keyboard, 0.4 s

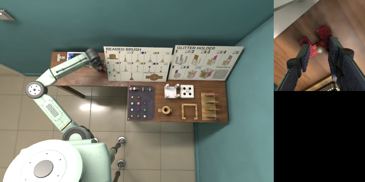R -249 1266 396, 0 100 0, -62 0 -78, 30. Base. Camera 1296, 1 98 18, 100 -1 0

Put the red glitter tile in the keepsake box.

> f1 x30
